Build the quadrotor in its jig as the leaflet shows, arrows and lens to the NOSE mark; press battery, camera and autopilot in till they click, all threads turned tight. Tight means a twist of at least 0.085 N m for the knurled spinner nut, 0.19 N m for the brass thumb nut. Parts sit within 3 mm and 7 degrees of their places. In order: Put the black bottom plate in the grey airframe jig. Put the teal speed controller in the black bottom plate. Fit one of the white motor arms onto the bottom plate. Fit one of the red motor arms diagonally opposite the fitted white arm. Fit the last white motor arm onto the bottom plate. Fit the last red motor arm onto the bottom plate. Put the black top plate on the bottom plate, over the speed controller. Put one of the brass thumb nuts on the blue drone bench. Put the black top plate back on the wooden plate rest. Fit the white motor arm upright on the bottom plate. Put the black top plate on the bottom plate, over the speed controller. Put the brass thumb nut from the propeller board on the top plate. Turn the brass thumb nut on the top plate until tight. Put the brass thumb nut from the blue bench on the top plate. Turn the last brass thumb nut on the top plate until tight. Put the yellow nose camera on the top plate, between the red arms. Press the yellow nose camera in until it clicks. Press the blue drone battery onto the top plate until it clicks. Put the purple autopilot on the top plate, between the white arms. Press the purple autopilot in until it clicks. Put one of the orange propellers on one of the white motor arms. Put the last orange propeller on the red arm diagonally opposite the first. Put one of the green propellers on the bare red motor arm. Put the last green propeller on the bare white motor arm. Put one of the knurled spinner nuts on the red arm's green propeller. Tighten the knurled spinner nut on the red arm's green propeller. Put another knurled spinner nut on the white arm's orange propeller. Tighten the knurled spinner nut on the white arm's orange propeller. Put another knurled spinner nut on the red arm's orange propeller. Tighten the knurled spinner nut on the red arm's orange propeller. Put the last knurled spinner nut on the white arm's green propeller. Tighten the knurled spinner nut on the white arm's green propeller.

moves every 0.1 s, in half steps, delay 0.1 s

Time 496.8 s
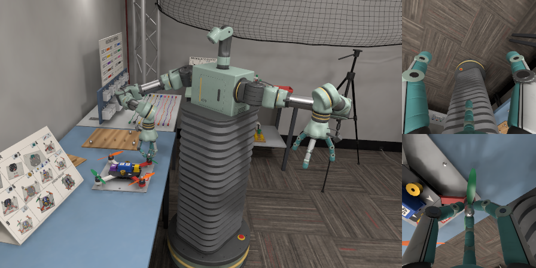C524 R447681584500600500595500532026t500480646i519509646m482512646e406622641 L615625494500600500447500415142t500582647i571459647m429459647e656591546

hold
Rt500499500
Rm500499500
hold
R500486504
R500472504t500498500i501501500m499501500
R496456510500498500500
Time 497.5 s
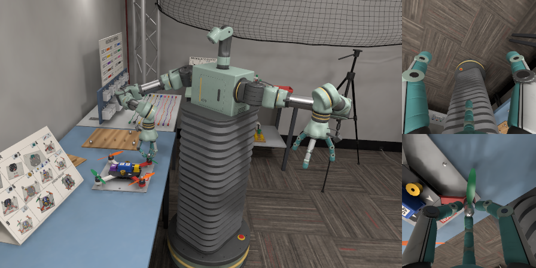C524 R447680584500600500595500532028t500478646i519511646m481511647e406621641 L615625494500600500447500415142t500582647i571459647m429459647e656591546

R492450520500494500500t500499500
R477452550500486500500
R463462584500478500500
R447474619500468500500
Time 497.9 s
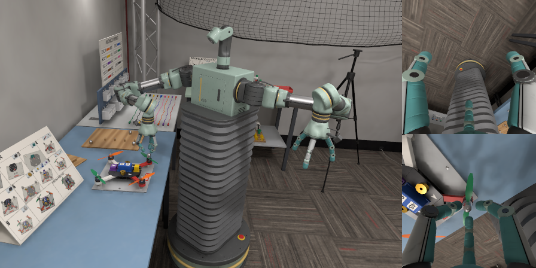C524 R444673590500600500593500537031t500476646i520511646m480512647e403616647 L615625494500600500447500415142t500582647i571459647m429459647e656591546

R436486643500462500500
R430494655500458500500
R430500659500456498500
R430504659500456500500
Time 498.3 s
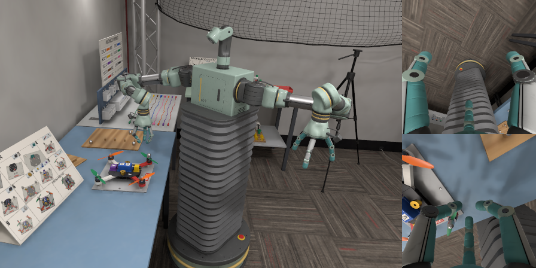C524 R434671612500600500583500556031t500477646i520511646m480512647e403608675 L615625494500600500447500415142t500582647i571459647m429459647e656591546

R430506659500456500500
R430510659500456500500
R428512661500456500500
R428516661500454500500
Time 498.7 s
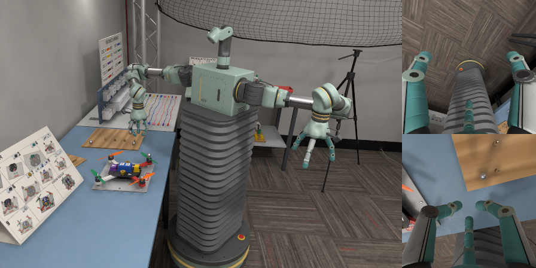C524 R424673633500600500570500572031t500477646i520511646m480512647e410601698 L615625494500600500447500415142t500582647i571459647m429459647e656591546

R428518659500454500500
R430522659500454500500
R430526657500456500500e581442579
R432532651500458502500e569454561
